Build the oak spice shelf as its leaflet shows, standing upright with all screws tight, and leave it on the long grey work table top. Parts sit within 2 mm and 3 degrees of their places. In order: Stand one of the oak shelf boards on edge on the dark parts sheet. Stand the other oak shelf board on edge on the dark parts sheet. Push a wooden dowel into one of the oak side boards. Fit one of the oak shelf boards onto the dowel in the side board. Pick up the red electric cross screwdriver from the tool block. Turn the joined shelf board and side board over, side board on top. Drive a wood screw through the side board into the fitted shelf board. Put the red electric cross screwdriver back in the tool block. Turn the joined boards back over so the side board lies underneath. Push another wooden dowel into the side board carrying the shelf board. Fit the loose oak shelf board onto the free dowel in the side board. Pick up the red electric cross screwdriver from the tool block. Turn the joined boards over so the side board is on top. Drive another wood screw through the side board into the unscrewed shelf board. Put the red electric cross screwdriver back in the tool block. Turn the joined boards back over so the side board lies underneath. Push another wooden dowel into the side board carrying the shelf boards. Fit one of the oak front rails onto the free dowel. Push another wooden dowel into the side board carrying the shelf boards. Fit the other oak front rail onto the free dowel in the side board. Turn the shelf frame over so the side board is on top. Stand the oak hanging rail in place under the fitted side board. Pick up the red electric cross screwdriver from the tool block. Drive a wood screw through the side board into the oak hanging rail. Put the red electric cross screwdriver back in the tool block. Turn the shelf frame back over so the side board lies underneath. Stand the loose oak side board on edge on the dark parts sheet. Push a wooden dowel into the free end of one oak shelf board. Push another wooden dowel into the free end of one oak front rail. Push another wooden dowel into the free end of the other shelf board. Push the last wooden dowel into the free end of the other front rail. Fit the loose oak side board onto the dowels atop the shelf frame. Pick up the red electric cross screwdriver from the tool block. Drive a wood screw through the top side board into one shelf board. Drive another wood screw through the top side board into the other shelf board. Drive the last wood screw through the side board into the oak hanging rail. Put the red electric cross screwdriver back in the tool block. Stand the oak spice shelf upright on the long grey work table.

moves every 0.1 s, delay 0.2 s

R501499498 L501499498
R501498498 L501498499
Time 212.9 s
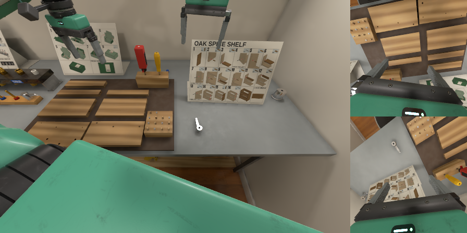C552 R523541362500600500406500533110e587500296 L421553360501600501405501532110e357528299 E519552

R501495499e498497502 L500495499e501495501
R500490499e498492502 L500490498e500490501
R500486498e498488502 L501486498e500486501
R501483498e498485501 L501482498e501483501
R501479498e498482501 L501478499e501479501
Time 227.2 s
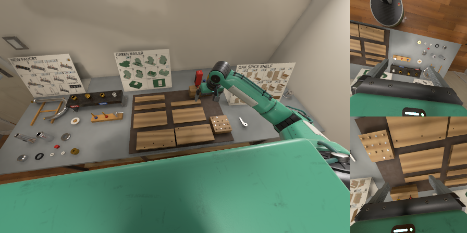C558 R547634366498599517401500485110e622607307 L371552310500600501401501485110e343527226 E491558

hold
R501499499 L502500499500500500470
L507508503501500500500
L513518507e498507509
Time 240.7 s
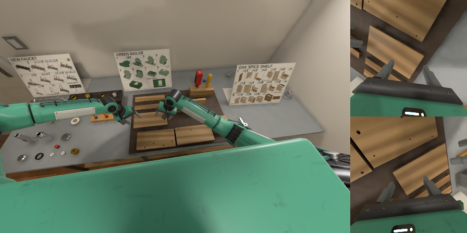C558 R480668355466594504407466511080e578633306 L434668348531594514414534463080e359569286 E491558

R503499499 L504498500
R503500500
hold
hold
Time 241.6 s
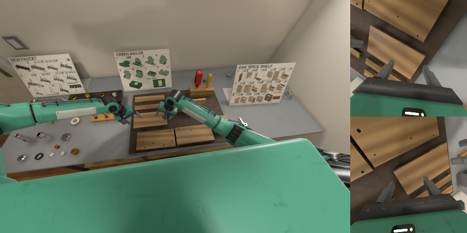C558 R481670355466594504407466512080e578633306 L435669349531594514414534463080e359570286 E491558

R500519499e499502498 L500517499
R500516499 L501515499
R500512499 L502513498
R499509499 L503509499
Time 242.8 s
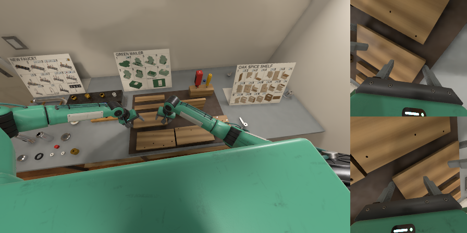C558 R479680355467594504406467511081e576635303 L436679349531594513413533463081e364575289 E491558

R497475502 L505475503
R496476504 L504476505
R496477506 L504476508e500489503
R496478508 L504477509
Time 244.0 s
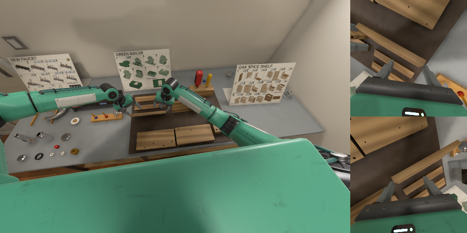C558 R477659367468595504406467511081e571627314 L435658361530594513413533464081e362565290 E491558

R495495517 L503494518e509500510
R495496516 L503495517e510502511
R496498513 L503497515
R496499511 L504498513
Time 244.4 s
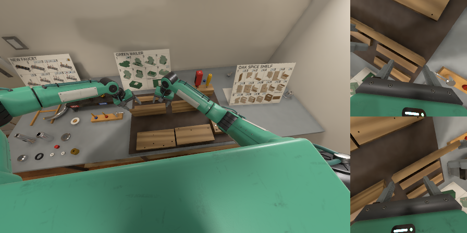C558 R476656375468595504406467511080e568624318 L434656369530594513413533464081e365565294 E491558

R497499507 L504498508
R497499504 L505498505
R497499502 L505498503
hold
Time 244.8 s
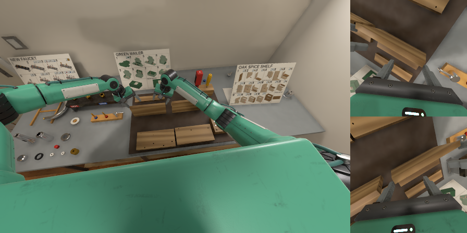C558 R475656379467594504406467511080e565622320 L433656373530594513413533464081e367565296 E491558

hold
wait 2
R498499499 L505498500
R500499500 L504498501
R502499501 L502498501
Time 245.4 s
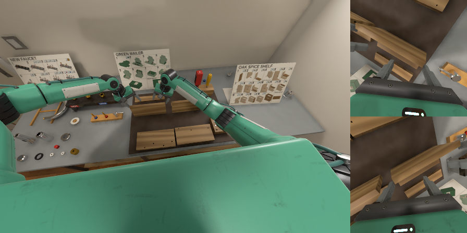C558 R475656380467594504406467511081e565621320 L433656374530594513413533464081e368566297 E491558

R505496500 L499496500
R508491500e506496503 L496493498
R509477499e507492507 L495481497
R511466496500500500460e509490508 L498469498500502501480
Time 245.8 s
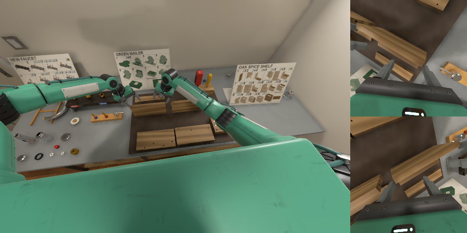C558 R476656380466594504407466511080e566621320 L432655375531594513413534464080e368566296 E491558

R523474487501498500460 L503470499501511504500
R536490478504494499460 L509481498503520507500
R541502476509484497474 L515493497504528509500e514494515
R538505478514473495500 L517499498504533511500e519495519
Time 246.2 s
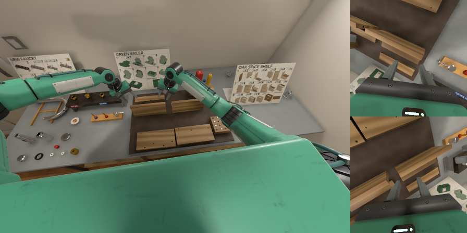C558 R484645377467594505406466509039e572619322 L432645374529595511409531473060e366561295 E491558

R535506480517467493500 L517503498503535512500e523497522
R533506481518466492500 L516504498503536512500e522498519
R532505481518466492500 L516503498503536511500e523497519
R532504481518466491500 L516503497502536510500
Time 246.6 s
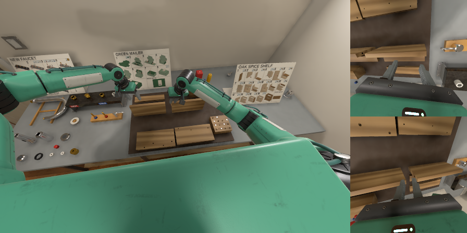C558 R498647369471595513409477466019e590619317 L438645374518598506404516522060e372558302 E491558

R533507480517466490500 L516503497500536510500
R533505481517466489500 L516502498499535510500
R533505481516467488500 L516503498498536510500e528497518
R532504481516467487500 L515503498497536509500
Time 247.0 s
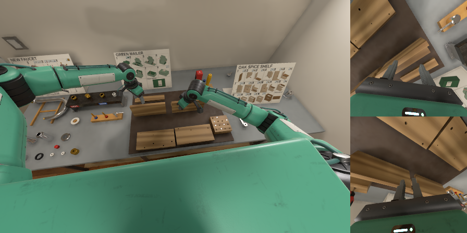C558 R512650361474593524437503423019e609614312 L445647373504600502427502569060e381557309 E491558

R532504481516467486500 L513504498496536509500
R532505481516467485500 L510507497496533509500
R531504481515468484500 L505511498497522506500
R531504481514468483500 L500514498498510502500
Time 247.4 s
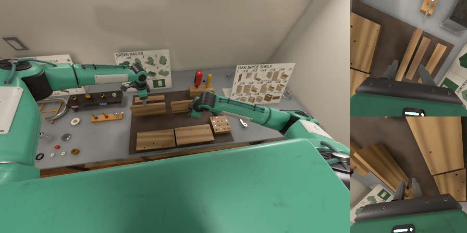C558 R526653353478591535484532407019e624606305 L451650373490600498472499596060e391558316 E491558

R531504481514468482500 L498512499
R531504481514469481500 L498507499
R531504480514469480500 L499503499501500500500e502500501
R531504480513469479500
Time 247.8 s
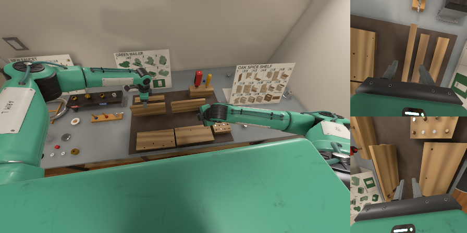C558 R540655346482587545537548421019e637596298 L451655373486599498487501599060e396561318 E491558

R532504481512470478500
R531503482512471477500 L499498499
R531504481512471476500
R531504480512471476500
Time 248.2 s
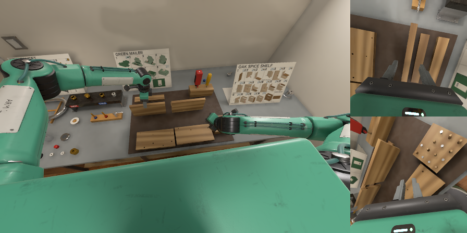C558 R553656338487583554580541457019e646586290 L451654373486599498487500599060e396559318 E491558

R531504480512472475500
R529505482511474476500
R521509487507482484500
R511513492503491493500
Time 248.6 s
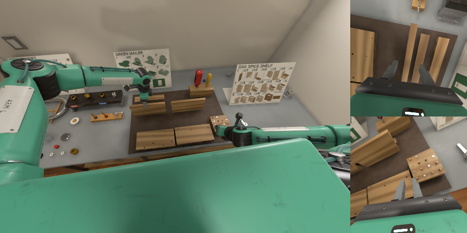C558 R567658330491577564599511501019e653577280 L451655373486599498487500599060e396559318 E491558

R504512496
R500508498500500499500
R499504499
hold
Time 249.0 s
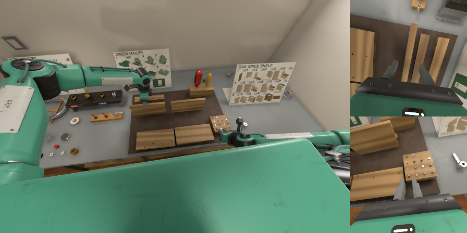C558 R572663328491575566599500514019e655574276 L451655373486599498487500599060e396559318 E491558

hold
hold
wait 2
R497499499 L497499498
hold
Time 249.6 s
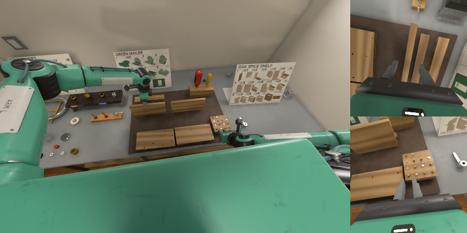C558 R572664328491575566599500513019e655576277 L451655373486599498487500599060e396559318 E491558

L497499498
R499499498
hold
hold
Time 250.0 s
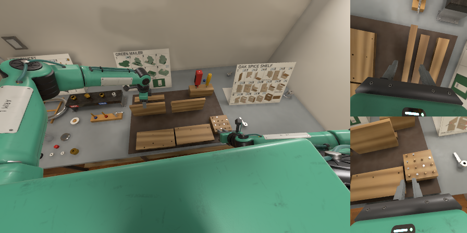C558 R571664328491575566599500513019e655576277 L450655372486599498487500599060e395559318 E491558

R499501503e498500505 L500501498
R498503507e496502508 L500503498
R497507513501500500500 L499507497
R498511517 L499511497
R498511517 L498518497501500500500
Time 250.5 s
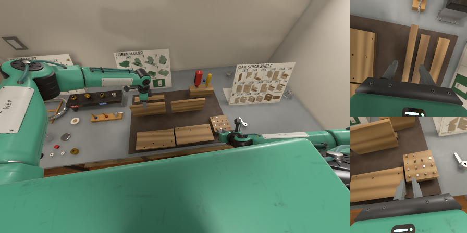C558 R571665329491575566599500513019e654577279 L450656372486599498487500599060e395560318 E491558

R498511514 L497524497
R498511508 L496527497
R499510503 L495525498
R499508500 L496519498
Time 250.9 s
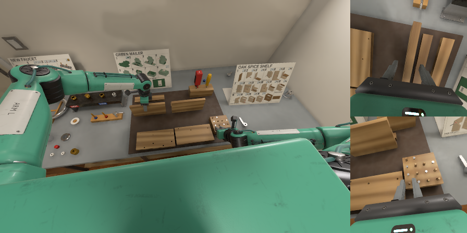C558 R570670336491574566599500513019e652581282 L450663371486599499487499599060e396564318 E491558

R499505499500500500480 L497512498
L499506499e505503502
L499503498
L499501499
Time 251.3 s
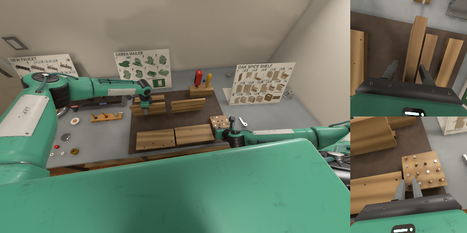C558 R570674338491574566599500513013e651583283 L449672371486599499487499599060e397570317 E491558

hold
hold
L500499499500500500460
L500499499500500500460
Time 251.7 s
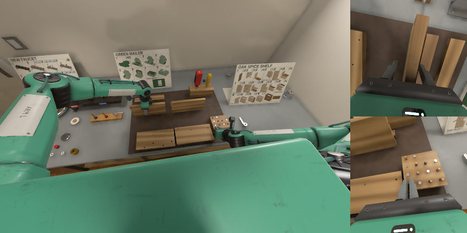C558 R570674338491574566599500513006e651583283 L448673371486599499487499599060e398570318 E491558

L499499499500500500460
L499499498500500500466
hold
hold
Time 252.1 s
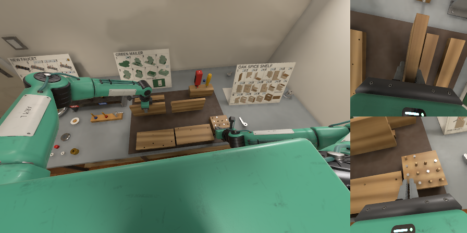C558 R570674338491574566599500513006e651583283 L449673371486599499487499599017e398570318 E491558

L499499499
hold
hold
R499495499
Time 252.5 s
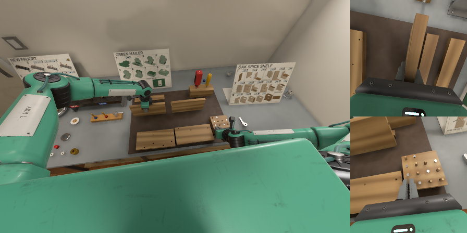C558 R570674338491574566599500513006e651583283 L449673371486599499487499599018e398570318 E491558

R499489499
R499483499
R498479498
R491480495500499500500
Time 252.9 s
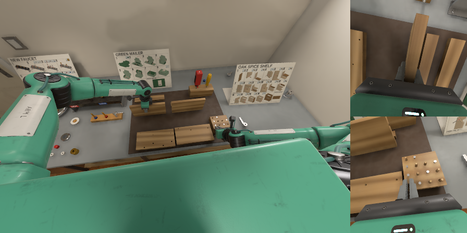C558 R570672338491574566599500513006e651582283 L449673371486599499487500599018e398570318 E491558

R481484490500497500500
R464493481500496500500
R450499474501494500500
R442502470501493500500e471542525
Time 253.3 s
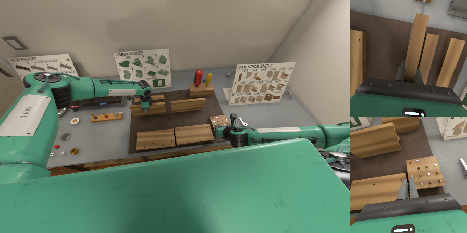C558 R566665336490575566599500515006e652580283 L449673371486599499487499599018e398570318 E491558

R441502470500493500500
R441502470500493500500
R442503469500493500500
R443503470500493500500
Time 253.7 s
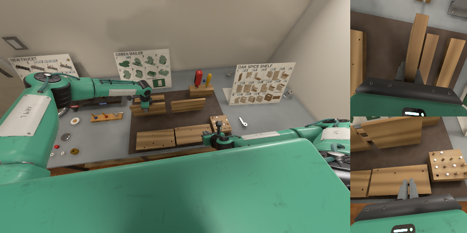C558 R544665324484574565597500525006e641597291 L449673371486599499487500599018e398570318 E491558

R443503470500493500500
R442503470500493500500
R445503472500494500500e446535509
R458506488
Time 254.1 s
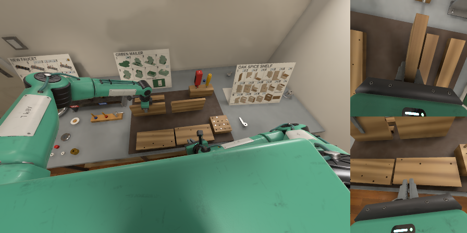C558 R519667312477574563594500534006e621617297 L449673371486599499487500599018e398570318 E491558

R474509506
R487509513
R494506511500499501500
R498502505
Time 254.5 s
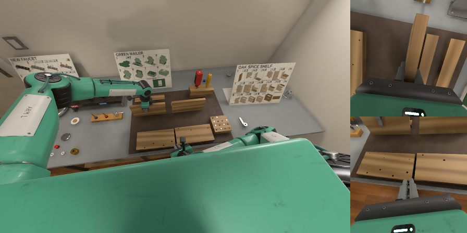C558 R502670307474574562592499539006e604627300 L449673371486599499487500599018e399570318 E491558

R500500501
hold
hold
hold
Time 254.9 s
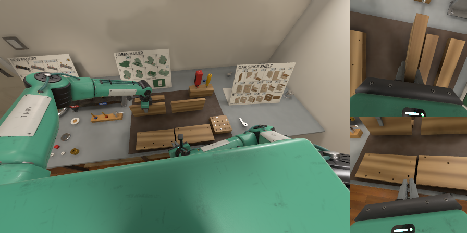C558 R500672310473574562592500540006e603627301 L449673371486599499487499599018e398570318 E491558

hold
R501500499
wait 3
R498500502
R496501507
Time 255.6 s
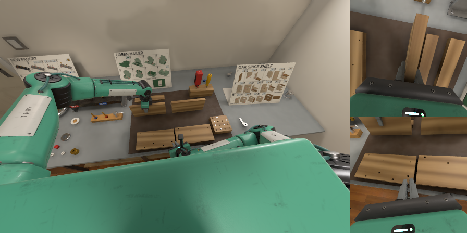C558 R500672310473574562592500540006e603627301 L449673371486599499487499599018e398570318 E491558

R493502512
R491502516
R491502516
R493503513
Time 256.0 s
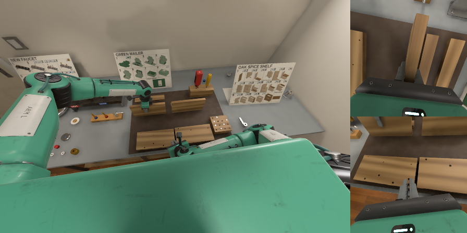C558 R498673314473574562592500540006e602627303 L449673371486599499487500599018e398570318 E491558

R496505507500500499500
R498506502
R499506499500500500500
R500506499
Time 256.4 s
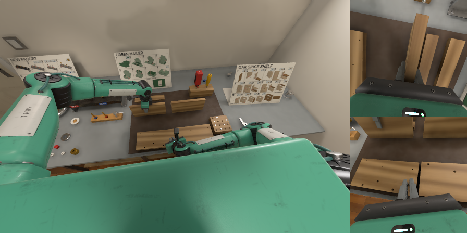C558 R495675319474574561592500540006e600626305 L449673371486599498487500599018e398570318 E491558

R501505499
R501504499
hold
hold
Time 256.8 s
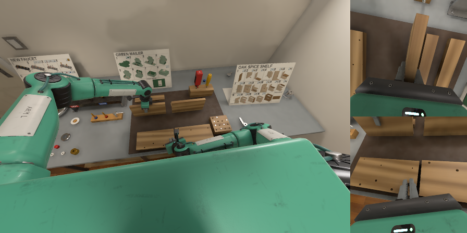C558 R495677319474574561592500540006e599627304 L449673371486599499487500599018e398570318 E491558

hold
R500500498500500500510
R500499499500500500508
hold
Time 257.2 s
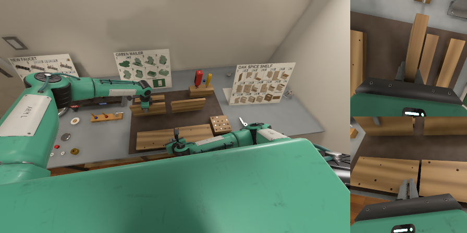C558 R495678319474574561592500540007e600627304 L449673371486599499487500599018e398570318 E491558

hold
R500498499
R500495499
R500490499
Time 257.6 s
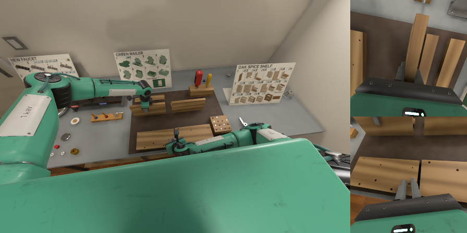C558 R495678319474575561592500540014e600627304 L449673371486599499487500599018e398570318 E491558

R500486499
R500487499
R500492500
R500496500
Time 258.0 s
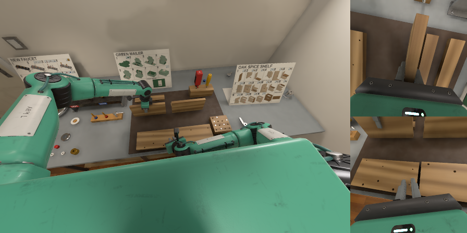C558 R495673319474575561592500540014e600626305 L449673371486599499487500599018e398570318 E491558

hold
hold
R500499499500500500486
hold
hold
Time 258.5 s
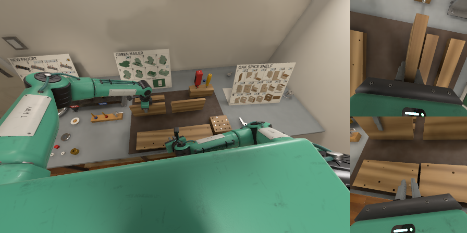C558 R495672319474575561592500540014e600626305 L449673371486599499487500599018e398570318 E491558

hold
R500500499
R500502498
R500505498
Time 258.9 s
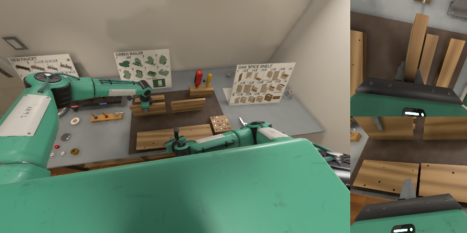C558 R495672319474575561592500540000e600626305 L449673371486599499487500599018e398570318 E491558

R500508499
R500510499
R500509499
R500507499
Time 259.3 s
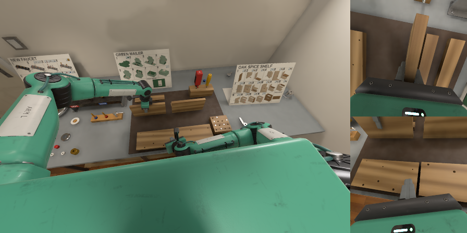C558 R495674319474575561592500540000e600626305 L449673371486599499487500599018e398570318 E491558

R500508499
R500509499
R501509499
R501509499
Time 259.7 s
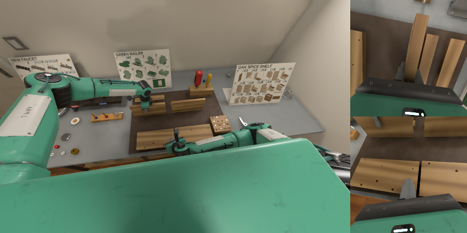C558 R495676319473574562592500540000e599627304 L449674371486599499487499599018e398570318 E491558

hold
R501508499
hold
hold
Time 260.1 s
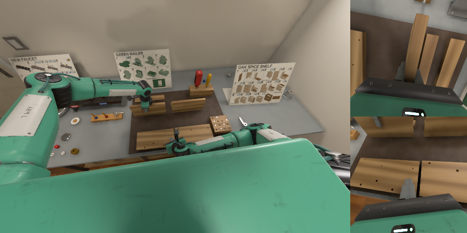C558 R495677319473574562592500540000e600627304 L449673372486599499487499599018e398570318 E491558

hold
hold
hold
hold
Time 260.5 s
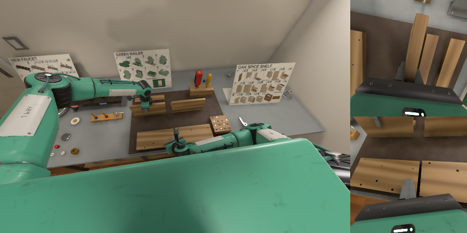C558 R495677319473573562592500540000e599627304 L449673372486599499487499599018e398570318 E491558

hold
hold
hold
hold
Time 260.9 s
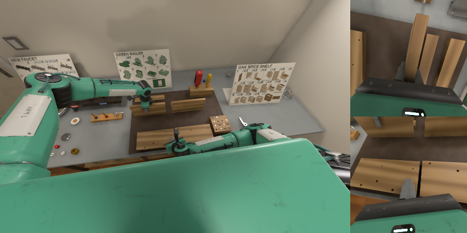C558 R495677319473573562592500540000e599627304 L449673372486599499487499599018e398570318 E491558

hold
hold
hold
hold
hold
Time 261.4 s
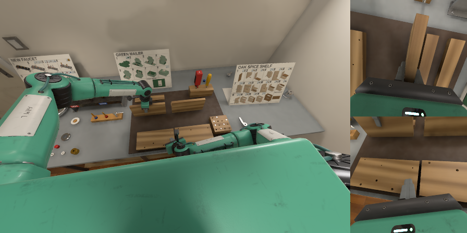C558 R495677319473574562592500540000e599627304 L449673372486599499487499599018e398570318 E491558

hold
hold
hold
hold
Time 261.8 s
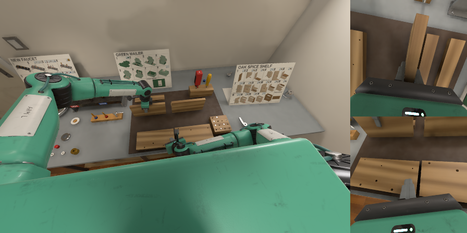C558 R495677319473574562592500540000e599627304 L449673372486599499487500599018e398570318 E491558

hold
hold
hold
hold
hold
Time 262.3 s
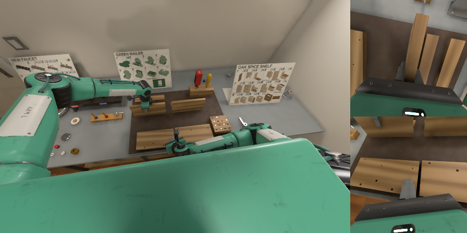C558 R495677319473574562592500540000e599627304 L449673372486599499487499599018e398570318 E491558

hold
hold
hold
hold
